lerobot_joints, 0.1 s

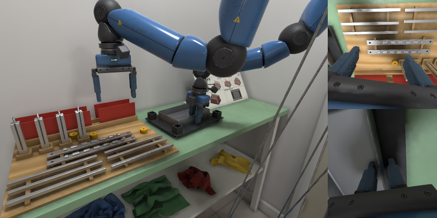R joints -49 24 51 -2 -71 -57, 413 153 34, 8 3 -100, -96 -28 -8, 26. L joints 49 5 110 0 -115 -49, 323 499 207, 0 0 -100, 0 100 0, 94. Torso joints 845. Base. Camera -227 561 362, 87 -35 -35, -37 -93 0
{"right_j1.pos": -49.0, "right_j2.pos": 24.2, "right_j3.pos": 51.1, "right_j4.pos": -2.5, "right_j5.pos": -71.0, "right_j6.pos": -56.8, "right_grip.pos": 28, "left_j1.pos": 49.4, "left_j2.pos": 5.2, "left_j3.pos": 109.7, "left_j4.pos": 0.0, "left_j5.pos": -114.9, "left_j6.pos": -49.4, "left_grip.pos": 100, "t1.pos": 844.9, "forward.pos": 0.0, "left.pos": 0.0, "turn_left.pos": 0.0}

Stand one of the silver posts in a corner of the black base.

{"right_j1.pos": -49.0, "right_j2.pos": 23.7, "right_j3.pos": 53.3, "right_j4.pos": -2.5, "right_j5.pos": -72.7, "right_j6.pos": -56.9, "right_grip.pos": 28, "left_j1.pos": 49.3, "left_j2.pos": 6.2, "left_j3.pos": 108.1, "left_j4.pos": 0.0, "left_j5.pos": -114.4, "left_j6.pos": -48.8, "left_grip.pos": 57, "t1.pos": 845.0, "forward.pos": -0.1, "left.pos": -0.2, "turn_left.pos": 0.0}
